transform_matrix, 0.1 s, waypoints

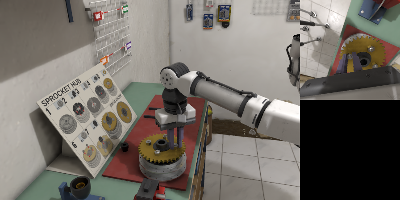R 527 360 109, 0 0 -100, 57 82 0, 16. Base. Camera 193 902 558, 56 -71 -42, -80 -60 -5
matrix: -0.823 0.568 0.003 0.527 0.568 0.823 0.002 0.360 -0.002 0.003 -1.000 0.109; gripper: 0.016
base: 0.000 0.000 0.000

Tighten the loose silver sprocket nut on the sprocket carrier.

matrix: -0.215 0.977 0.001 0.527 0.977 0.215 0.002 0.360 0.001 0.001 -1.000 0.109; gripper: 0.007
